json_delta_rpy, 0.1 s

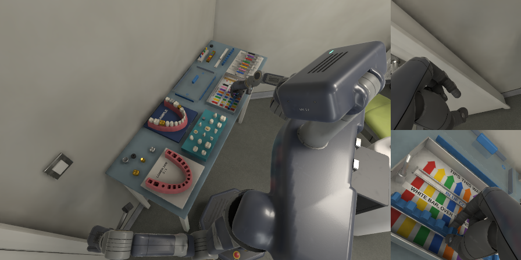R 341 -571 25, 0 0 -100, 100 -1 0, 0, tips 15 37 123, 16 57 125, 7 45 63, -10 42 56, -22 42 51. L 474 416 174, 0 0 -100, -97 -26 0, 8, tips 15 -31 124, 15 -63 125, 6 -44 75, -10 -40 66, -21 -39 60. Base. Camera 158 339 1025, 25 -48 -84, -89 -46 0

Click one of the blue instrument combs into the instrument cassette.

{"right": {"position": {"x": 0.6, "y": -0.4, "z": 3.0}, "grip": 0.01, "thumb": {"thumb_x": -0.9, "thumb_y": -11.4, "thumb_z": 4.2}, "index": {"index_x": -2.1, "index_y": 10.8, "index_z": 4.0}}, "left": {"position": {"x": 0.4, "y": -0.4, "z": 0.0}, "grip": 0.09}}
